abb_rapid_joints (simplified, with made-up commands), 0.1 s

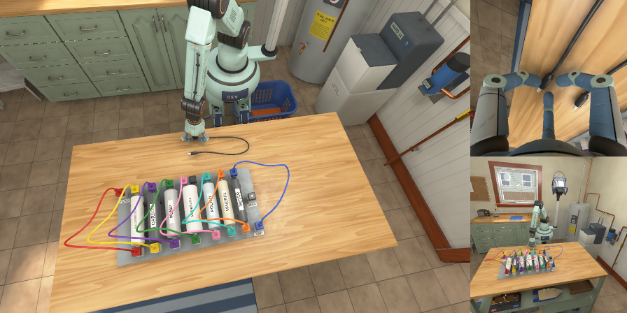R joints 33 32 124 -5 17 -20, 319 -240 14, -2 -8 -100, 99 -13 -1, 27, tips 0 -22 132, 18 11 133, -19 11 132. Torso joints 304. Base. Camera 884 -197 937, -42 12 -90, 19 98 4
MoveAbsJ [32.6,32.0,124.1,-5.5,17.4,-19.5], v10, fine, tool0;
g_MoveTo 26.8;
Set_thumb [0.0,-21.5,132.4];
Set_index [18.3,10.9,132.8];
Set_middle [-18.7,10.5,132.4];
Set_torso [304.0];
Set_base [0.0,0.0,0.0];

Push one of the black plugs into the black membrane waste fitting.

MoveAbsJ [32.4,32.7,123.8,-5.8,17.3,-16.2], v30, fine, tool0;
g_MoveTo 26.9;
Set_thumb [0.0,-21.6,132.4];
Set_index [18.3,11.0,132.8];
Set_middle [-18.7,10.7,132.3];
Set_base [-0.1,0.1,0.0];
